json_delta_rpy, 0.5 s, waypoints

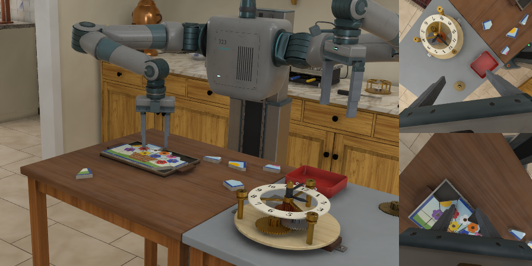R 472 -112 32, 0 0 -100, -55 83 0, 64. L 530 524 283, 0 0 -100, -67 -74 0, 125. Base. Camera 1874 923 607, -82 -50 -29, -53 85 4

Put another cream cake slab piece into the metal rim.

{"right": {"position": {"x": -4.4, "y": 19.2, "z": 20.4}, "rotation": {"roll": -0.1, "pitch": 0.1, "yaw": -2.0}, "grip": 0.45}, "left": {"position": {"x": 0.0, "y": -0.2, "z": 0.1}, "rotation": {"roll": 0.1, "pitch": 0.0, "yaw": 0.1}}, "base": {"forward": -0.1, "left": 0.0, "turn_left": 0.0}}
